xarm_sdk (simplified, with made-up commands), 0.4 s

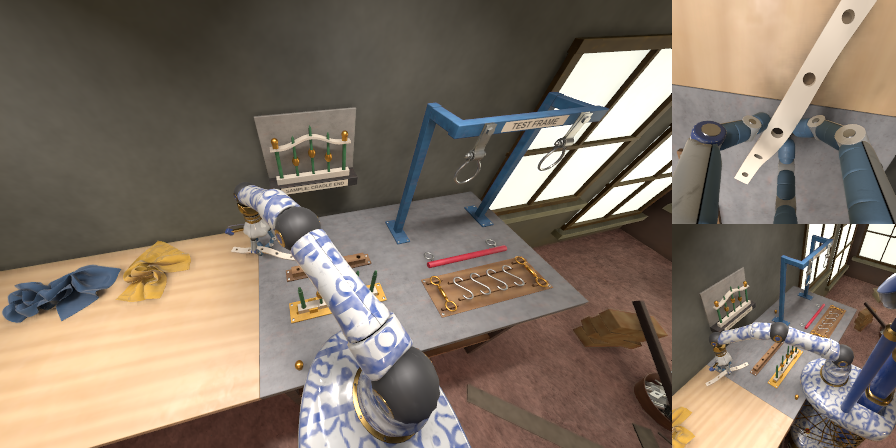R 609 277 32, -9 3 -100, 91 -39 -9, 22, tips 0 -24 146, 13 10 143, -12 10 143. Base. Camera 18 132 728, 67 -17 -72, -24 -97 0
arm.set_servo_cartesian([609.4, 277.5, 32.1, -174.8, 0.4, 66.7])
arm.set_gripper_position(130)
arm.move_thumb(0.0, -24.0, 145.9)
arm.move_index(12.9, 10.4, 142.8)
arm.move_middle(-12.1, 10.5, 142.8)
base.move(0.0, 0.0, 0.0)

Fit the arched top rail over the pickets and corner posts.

arm.set_servo_cartesian([584.5, 268.0, 66.6, -174.8, 0.4, 68.2])
arm.set_gripper_position(33)
arm.move_thumb(0.0, -9.2, 139.9)
arm.move_index(2.9, 1.4, 137.8)
arm.move_middle(-3.1, 1.5, 137.8)
base.move(0.0, 0.1, 0.0)
